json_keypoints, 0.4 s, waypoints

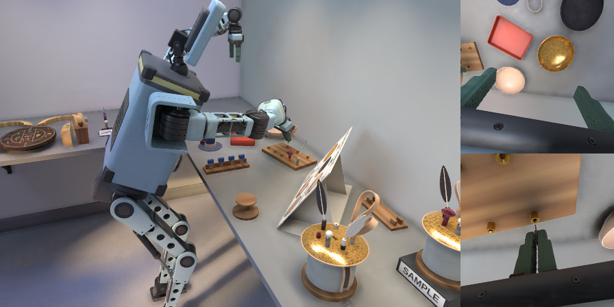R 653 124 70, 46 16 -87, -31 95 1, 5. L 455 437 421, 0 0 -100, 0 100 0, 110. Base. Camera -46 -1366 774, 23 87 -44, 97 -25 1
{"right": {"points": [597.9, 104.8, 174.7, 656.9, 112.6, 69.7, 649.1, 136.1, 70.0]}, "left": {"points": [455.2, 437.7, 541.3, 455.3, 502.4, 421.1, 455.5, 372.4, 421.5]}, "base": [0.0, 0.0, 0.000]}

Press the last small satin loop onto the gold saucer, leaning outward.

{"right": {"points": [597.9, 104.8, 178.6, 656.1, 114.6, 73.7, 649.8, 133.8, 73.9]}}
